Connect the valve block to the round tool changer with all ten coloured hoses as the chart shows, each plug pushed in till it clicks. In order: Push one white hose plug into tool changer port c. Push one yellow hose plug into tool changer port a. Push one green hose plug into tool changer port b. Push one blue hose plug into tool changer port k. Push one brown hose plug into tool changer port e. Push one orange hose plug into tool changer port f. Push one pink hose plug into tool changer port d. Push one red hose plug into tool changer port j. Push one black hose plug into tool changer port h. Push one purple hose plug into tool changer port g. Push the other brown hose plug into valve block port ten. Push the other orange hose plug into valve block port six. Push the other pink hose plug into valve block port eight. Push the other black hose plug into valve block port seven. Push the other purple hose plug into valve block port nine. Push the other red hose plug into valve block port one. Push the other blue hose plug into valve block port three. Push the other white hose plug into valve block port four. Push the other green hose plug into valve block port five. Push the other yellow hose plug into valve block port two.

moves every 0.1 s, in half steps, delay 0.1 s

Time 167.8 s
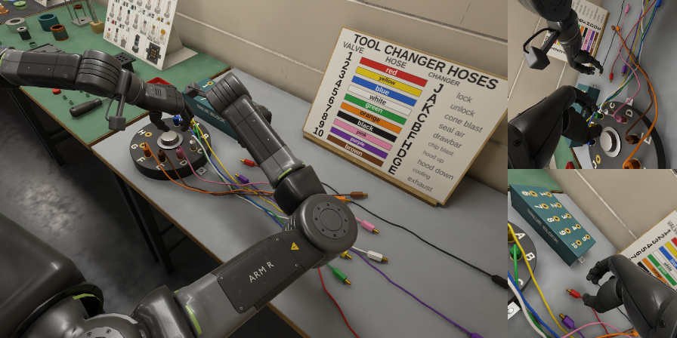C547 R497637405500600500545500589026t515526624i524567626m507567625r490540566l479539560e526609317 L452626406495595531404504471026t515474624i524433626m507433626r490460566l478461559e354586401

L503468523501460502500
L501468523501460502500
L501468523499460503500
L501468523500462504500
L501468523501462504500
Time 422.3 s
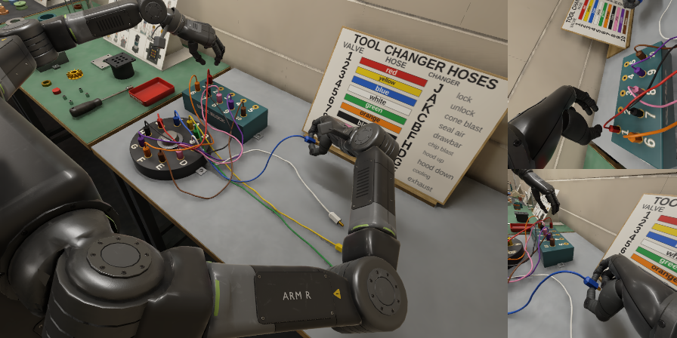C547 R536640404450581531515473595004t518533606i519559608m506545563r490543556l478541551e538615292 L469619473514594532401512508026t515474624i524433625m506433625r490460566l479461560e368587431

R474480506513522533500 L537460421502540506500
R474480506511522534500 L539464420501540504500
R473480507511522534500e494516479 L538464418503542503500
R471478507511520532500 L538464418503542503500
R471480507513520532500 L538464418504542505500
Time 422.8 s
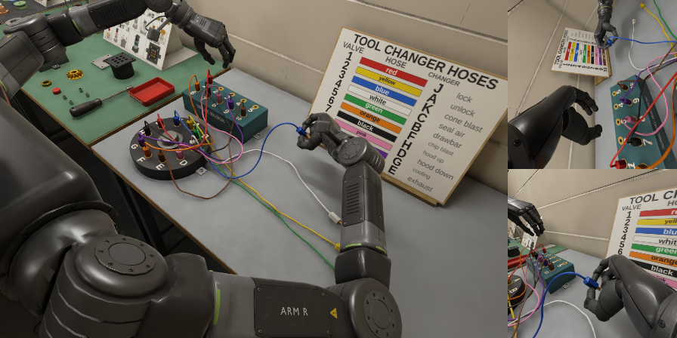C547 R529635407437563546537472588004t518533606i519559608m506545563r490543556l478541551e536619286 L478611455521593529408508539026t515474624i524433625m506433625r490460566l479461560e375585432

R473480507513522532500 L539464420502540506500
R473480509511522532500 L539464420504540505500e548480500
R473480509511522532500 L537464421503540503500
R471482507511522532500 L537464421503540503500
R468484506511522532500e496508491 L537464421501542504500
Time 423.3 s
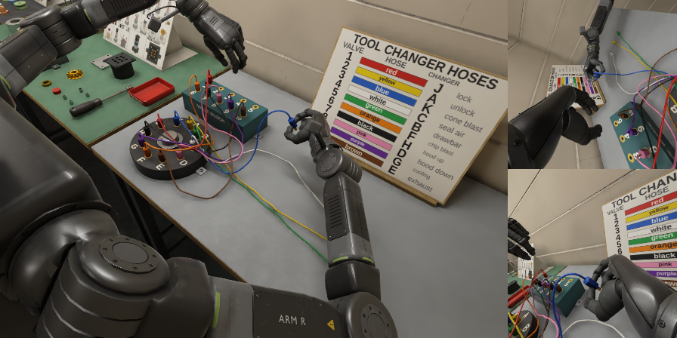C547 R522629410434538565562478576004t518533606i519559608m506545563r490543556l478541551e535622283 L489602434527593523429503570026t515474624i524433625m506433625r490460566l479461560e387581432

R467480509513520532500e480534497 L543468418502540506500
R463478510513520533500e447574506 L551476413502536506500
R465478510513520533500e415602513 L557490417503526503500
R469478508511522534500 L559506427
R473484507510522530500 L549514444500504500500
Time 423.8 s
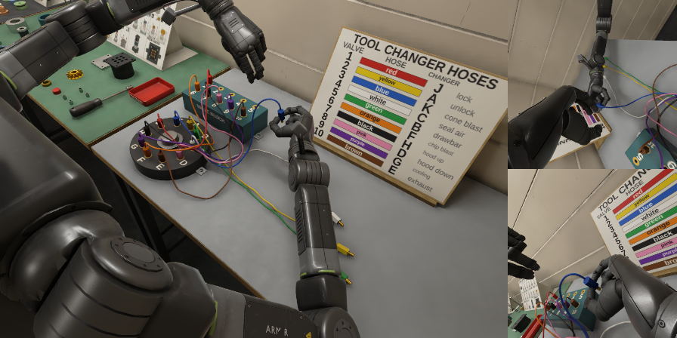C547 R515624412438514577577489563004t518533606i519559608m506545563r490543556l478541551e521639284 L501599415529594519446500584026t515474624i524433625m506433625r490460566l479461560e404578428

R475486508509520527500 L533512463
R479488506508514520500 L516506481
R484490504506510515500 L505502491
R490494502504506509500
hold
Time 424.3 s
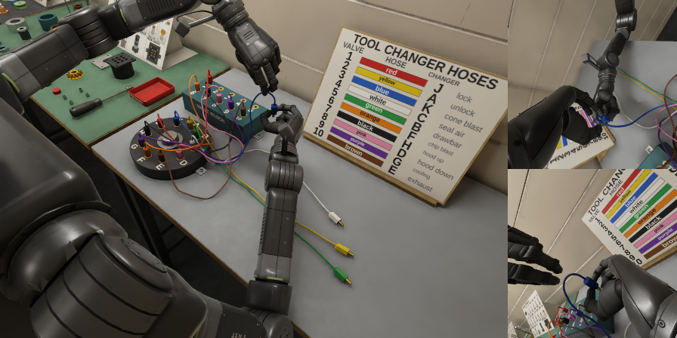C547 R511621414447500585585499553004t518533606i519559608m506545563r490543556l478541551e502652289 L506601410529594518446500584026t515474624i524433625m506433625r490460566l479461560e409578427

hold
hold
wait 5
R499496498497500499500
R499496498493500499500
R499496496486500497500
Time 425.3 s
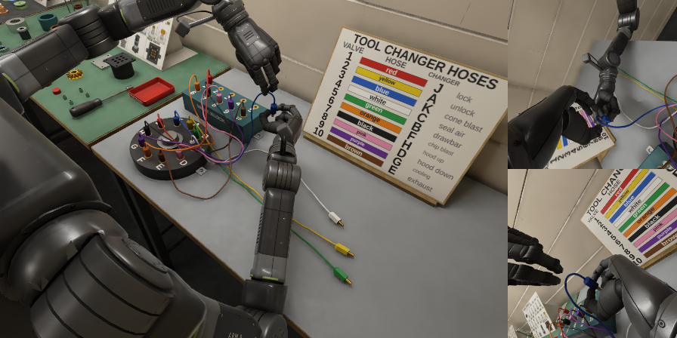C547 R512621414447501585585500553004t518533606i519559608m506545563r490543556l478541551e501652290 L506601410529594518446500584026t515474624i524433625m506433625r490460566l479461560e409578427

R499498496481500497500 L499500498
R499496496477500496500 L504506499
R499498496478500498500 L511514496
R499496498481500497500 L519526493
R499498498488500498500 L522534491
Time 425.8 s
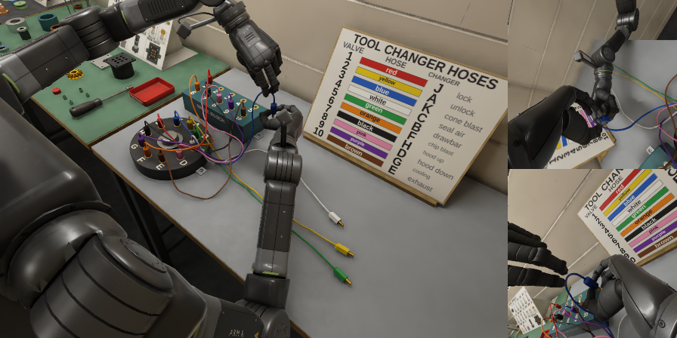C547 R512622414447517583585507553004t518533606i519559608m506545563r490543556l478541551e503650293 L508604410529594518446500584026t515474624i524433625m506433625r490460566l479461560e410580426

L522534496
L517530500e509510494
L511528500t500499500
L505526502
L506524504
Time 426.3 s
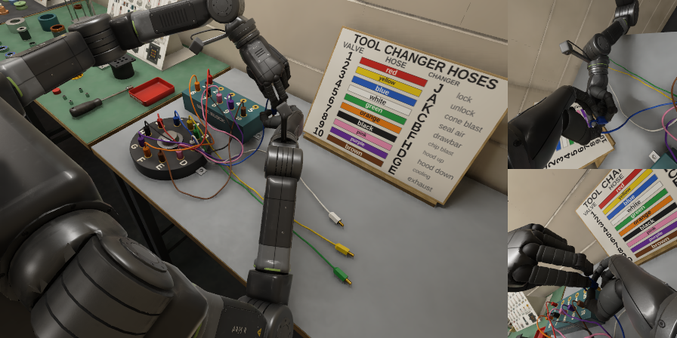C547 R512621413447519583585508553004t518533606i519559608m506545563r490543556l478541551e504650293 L512612410529594518447500585026t515474624i524433625m506433625r490460566l479461560e413583425

L504518505
L503510501
R497498499
hold
hold
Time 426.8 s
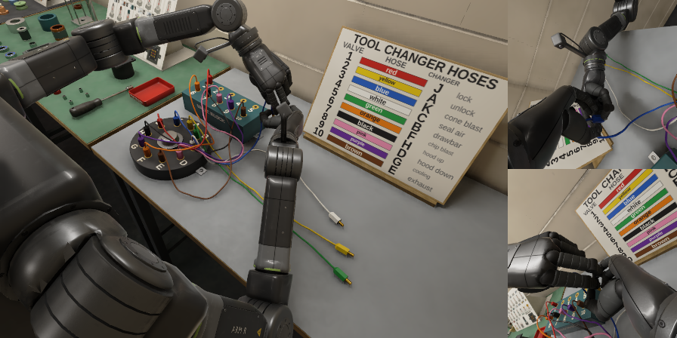C547 R511622414447519583585508553004t518533606i519559608m506545563r490543556l478541551e503650293 L513615410529594518446500584026t515473624i524433625m506433625r490460566l479461560e414585424

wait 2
Lt500498500i500503500m500504500
Lt500496500i500504500m500505500
Li500504500m500505500
Lt500497500i500504500m500505500
Lt500497500i500504500m500505500
Li500504500m500505500
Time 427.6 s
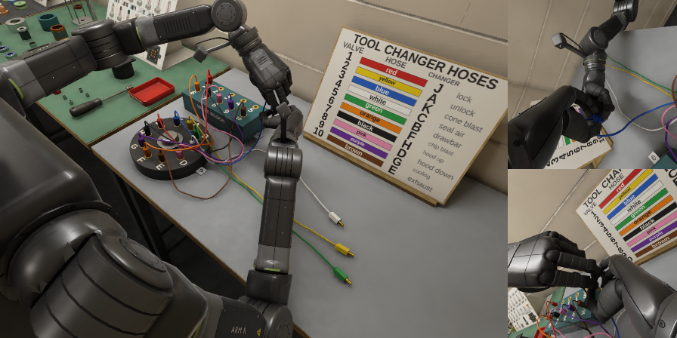C547 R511622414447519583585508553004t518533606i519559608m506545563r490543556l478541551e503650293 L513615410529594518446500584016t515470624i524438625m506439626r490460566l479461560e414585424

Lt499497500i500505500m500505499
Lt499497500i500505500m500506499
Lt500499500i499501500m500501500
Lt501491498i499504498m500505498r500500499l500499499
Lt501484495i498507497m499508496r500500497l501500497
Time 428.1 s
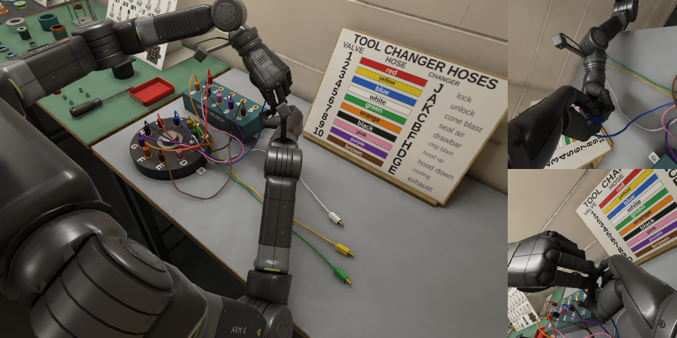C547 R511622414447519583585508553004t518533606i519559608m506545563r490543556l478541551e503650293 L513615410529594518446500584010t515468624i524442625m506444626r490460566l478461559e414585424

Lt501481494i498509497m499510496
Lr500500497l501499497
Lm500508496r500500497l501500497
Li499509497m500508496l500500498
Lr500500497l500500498
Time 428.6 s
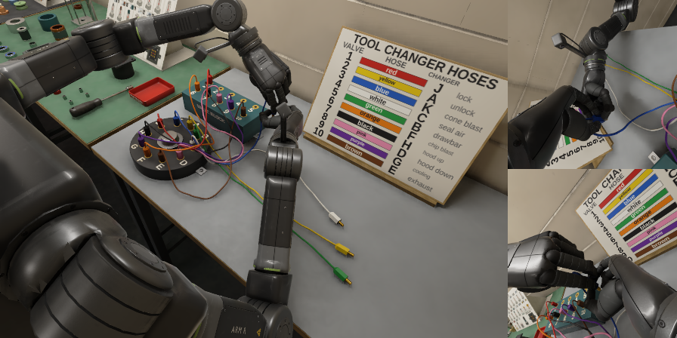C547 R512622414447519583585508553004t518533606i519559608m506545563r490543556l478541551e503650293 L513615410529594518446500584007t515467624i524443625m506445625r491460561l479461555e414585424

hold
Rt501506497i501491495 Li498509497m500509496r500499497l500499498
Rt500503499i500496498
Rt500499500i500500501
Ri500501500 Lt502482494r499499499l500499498
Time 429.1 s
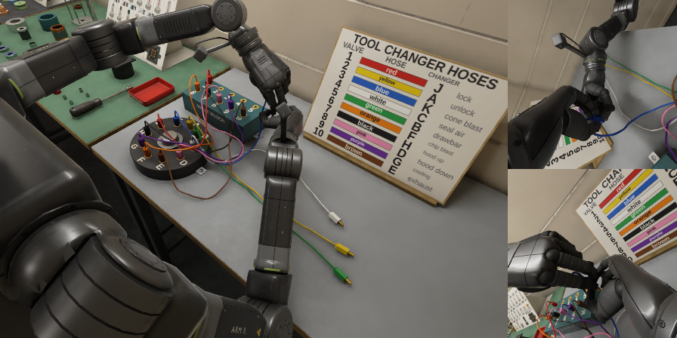C547 R511622414447519583585508553005t518532607i519559608m506545563r490543556l478541551e503650293 L513615410529594518446500584007t515467624i524443625m507445626r491459558l479460553e414585424

Rt500498500i500502500
Rt500498499i500502499
Rt500496501i500503500 Li498509497r500499499
Rt499491500i499510499m500499505r500498504l500500503
Rt499491501i498510500m500500506r500499503l500499503
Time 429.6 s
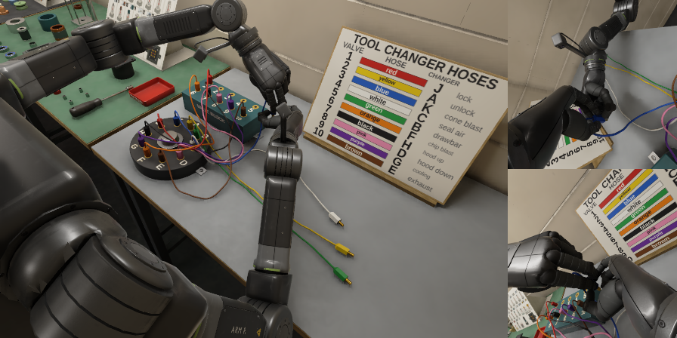C547 R511622414447519583585508553013t517527607i519565608m506545564r490543556l478541551e503650293 L513615410529594518446500584007t515467624i525443626m507445626r490458556l478459551e414585424

Rm500500506r500498507l501498506
Rt500498499m500500506r500499504l500499504
Rt500500499m500499505r500500504l500500503
Rr500500502l500500502
Rr500500502
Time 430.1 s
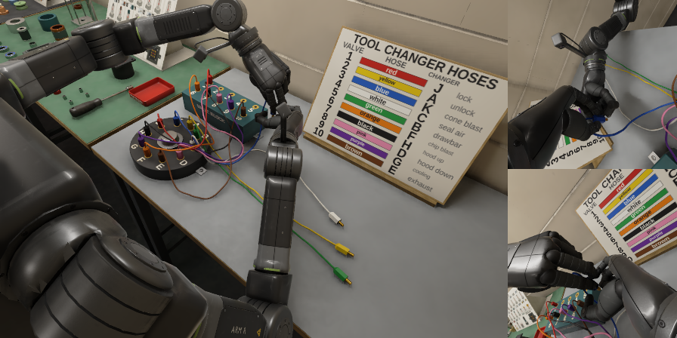C547 R512622414447519583585508553022t517521606i517572608m506544574r490541564l478540558e503650293 L513615410529594518446500584007t515467624i525443626m507445626r490458556l478459551e414585424

Rm500500501r500500502
Rr500500502l501500501
Rr500499501
Rr500499501
Rl500499501
R503496492 L497490499
R509496484 L497482499
R518494469 L497470499
R525494455 L498462501500498500500
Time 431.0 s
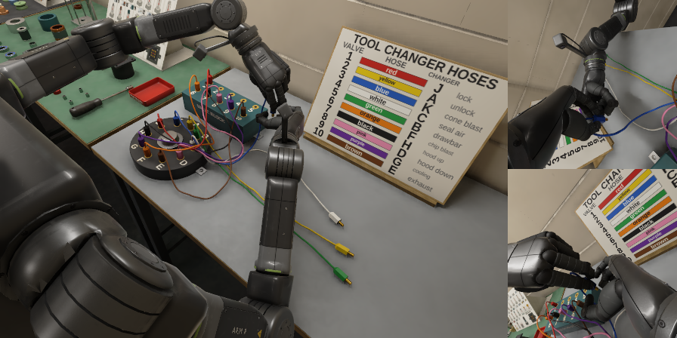C547 R513621412447519583585508553022t517521606i517572608m506544574r490540566l479539560e505650290 L513613411529594518446500584007t515467624i525443626m507445626r490458556l478459551e414583424

R533496448494500496500 L492466512500492500500
R535502447488498492500 L484476526500484500500
R534506450481498484500 L474492543500476500500
R535514452475496480500t500501500i500499500e558462455 L468502556499468498500e454494519
R533516452469496476500 L463508564500464500500
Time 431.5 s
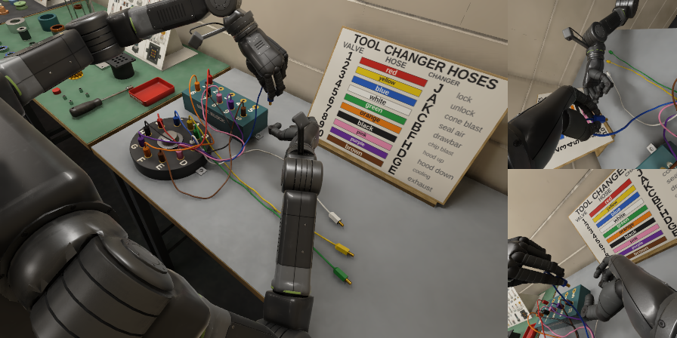C547 R522623398449533579585506553022t517521606i517572608m506544574r490540566l479539560e515644279 L509608418526594522434500575007t515467624i525443626m507445626r490458556l478459551e408581427

R533518454467496477500t500504499i500496499m500500499r500500499l500501499 L462508567500462500500
R533516452467498477500t500503500i500497500m500499500r500501500l500501500 L462508567500460500500
R533518452467498477500t500502500i500498500r500500499 L461510565502460499500
R533518454468496474500t500498501m500500501r500500501 L462510567502462499500
R533518454466496475500t500499500i500499500 L463508569500462500500
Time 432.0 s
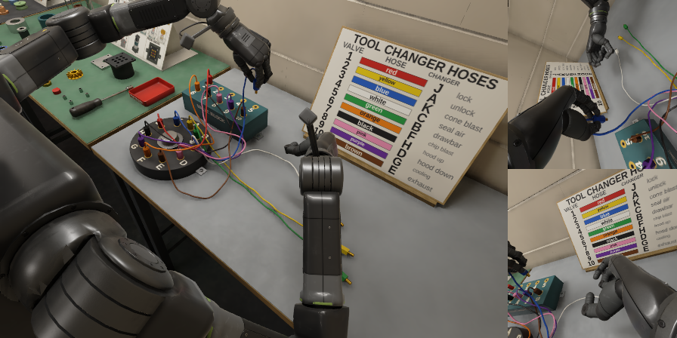C547 R531629386457563564585504553017t517524606i517569608m506543574r490540566l478540560e525634271 L500611435517594530413500550007t515467624i525443626m507445626r490458556l478459551e397581430

R532518455467496477500t500503499i501495499m500500498r500500499l501500499 L463508569500460500500
R532518455469498476500t500503500i500499500m500500499r500500499l501499500 L463508569500460500500e465492505
R532520455469496476500t500503499i500498499l500499499 L462508567500460500500
R533520454466496475500t500500501i499502501m500500501r500500501l500500501 L463508569500460500500
R532520455466496475500 L462510567502462499500
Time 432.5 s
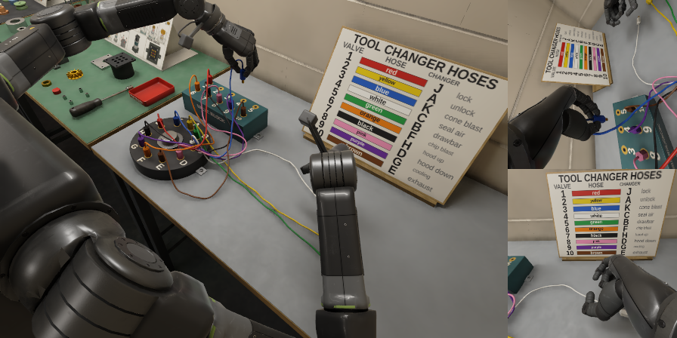C547 R540636374470586543584502555013t517527606i517566607m506543574r490540566l479539559e532625267 L491614453506594533402500518007t515467624i525443626m507445626r490458556l478459551e389580432

R532520455467498477500i500502501 L464512566502464499500
R532522455467498477500i500501500 L468526556500468500500
R532522455469498476500 L477544539500476500500
R532522455468496474500 L485560521500486500500
R532522455467496477500 L490564508
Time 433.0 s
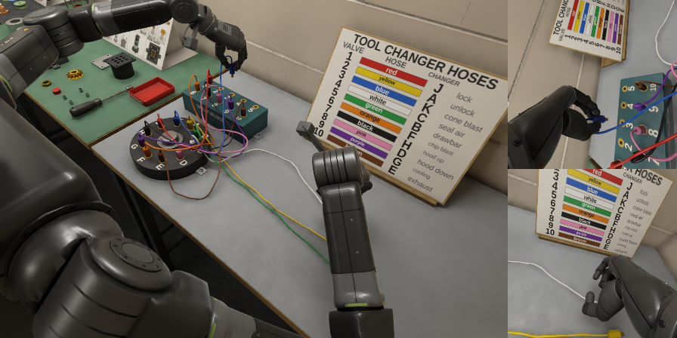C547 R549642363489598517583500556015t517526607i517568608m506543574r490540566l479539560e535620265 L484623465499594534400501494007t515467624i525443626m507445626r490458556l478459551e385583432

R528528463472498479500 L496554500e493518499
R520538470478498483500 L499540496
R510542481487498488500 L499520496
R503534490
R499520498
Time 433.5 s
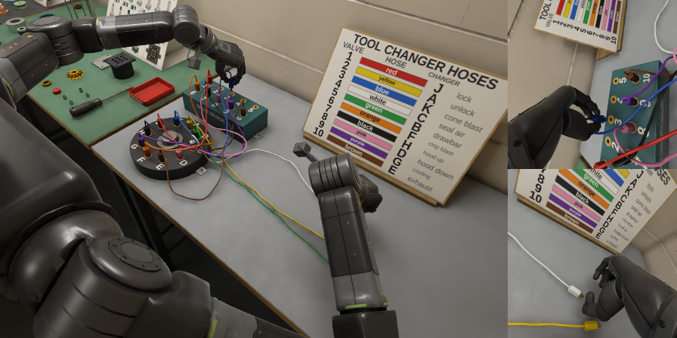C547 R554650356501600500582499558015t517526607i517568608m506543574r490540566l479539560e535619263 L484632465498594534400501494007t515467624i525443626m507445626r490458556l478459551e385586432

L497498499
hold
hold
hold
L497502499497500499500
L496506501494498496500
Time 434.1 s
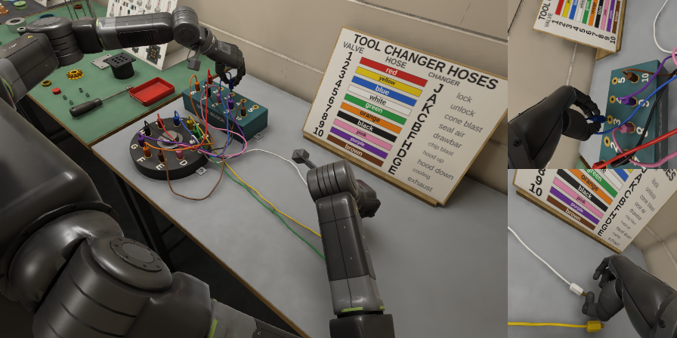C547 R554652356501600500582499558015t517526607i517568608m506543574r490540566l479539560e535619263 L484632465499594534400501494007t515467624i525443626m507445626r490458556l478459551e384586432

L494508502493498494500
L495508504
L497510503497500497500
L501510502
L500510500
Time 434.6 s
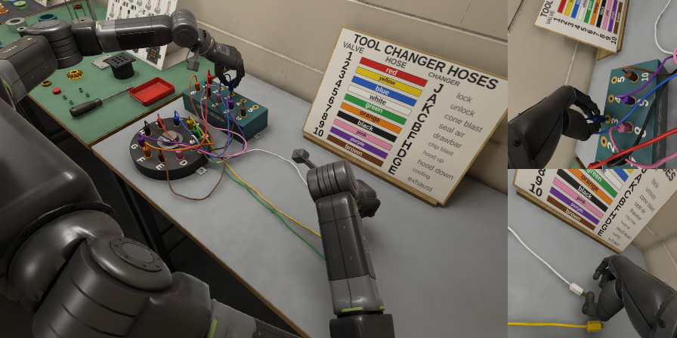C547 R554652356501600501582499558015t517526607i517568608m506543574r490540566l479539560e535619263 L484634465501595530400503493007t515467624i525443626m507445626r490458556l478459551e384588431

L499508498
L497506497
hold
L497504499
hold
